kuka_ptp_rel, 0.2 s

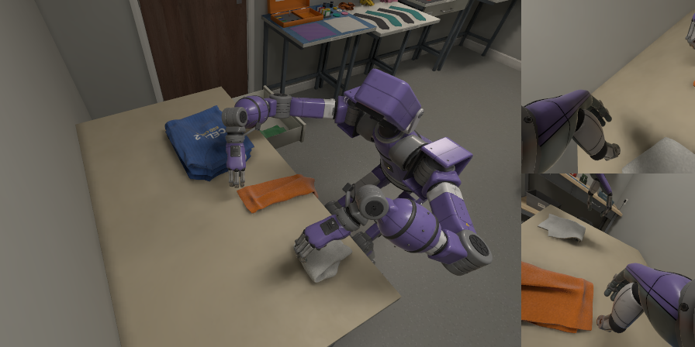R joints 126 39 -66 71 101 -77 -33, 652 -158 892, 2 3 -100, 45 89 4, 37, tips 15 21 124, 21 73 125, 4 73 125, -12 74 122. L joints 131 56 -67 104 70 -78 37, 618 216 947, 14 -2 -99, -98 17 -14, 43, tips 15 -18 124, 21 -76 126, 4 -76 126, -13 -76 122. Torso joints 220. Base. Camera 952 510 1697, -34 -59 -73, -88 48 2

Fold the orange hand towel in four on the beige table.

R: PTP_REL {A1 -0.97, A2 -1.63, A3 0.58, A4 -2.78, A5 1.89, A6 -2.82, A7 -7.24}
R: GRIP(36.4)
R: SET_index({index_x 0.0, index_y -1.5, index_z 0.0})
L: GRIP(42.9)
